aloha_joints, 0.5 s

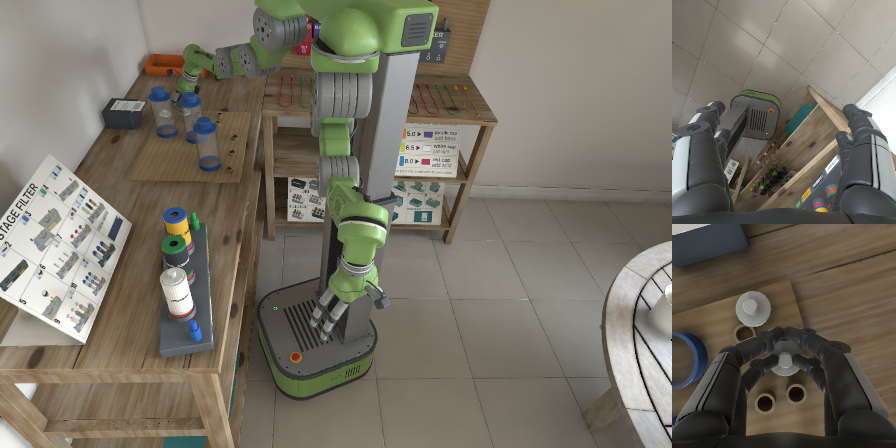R joints 74 41 15 25 37 -72 66, 322 -802 45, 34 -25 -91, -59 -81 0, 0, tips 18 -6 146, 18 7 146, -18 16 146, -18 -14 146. L joints 72 -43 96 65 105 165 -136, 180 508 223, 0 0 -100, 98 20 0, 126, tips 18 74 147, 18 -74 147, -18 -74 147, -18 74 147. Torso joints 830. Base. Camera 474 953 965, -35 -64 -68, -91 41 8
[1.265, -0.748, 1.680, 1.131, 1.830, 2.880, -2.381, 1.00, 0.018, 0.074, 0.147, 0.018, -0.074, 0.147, -0.018, -0.074, 0.147, -0.018, 0.074, 0.147, 1.290, 0.712, 0.255, 0.429, 0.646, -1.250, 1.156, 0.00, 0.018, -0.006, 0.146, 0.018, 0.007, 0.146, -0.018, 0.016, 0.146, -0.018, -0.014, 0.146, 0.830, 0.000, 0.000, 0.000]

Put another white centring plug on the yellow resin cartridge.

[1.266, -0.746, 1.679, 1.129, 1.830, 2.880, -2.382, 1.00, 0.018, 0.074, 0.147, 0.018, -0.074, 0.147, -0.018, -0.074, 0.147, -0.018, 0.074, 0.147, 1.288, 0.655, 0.340, 0.463, 0.661, -1.322, 1.202, 0.00, 0.018, -0.003, 0.144, 0.018, 0.004, 0.144, -0.018, 0.011, 0.144, -0.018, -0.009, 0.145, 0.830, 0.000, 0.000, 0.000]
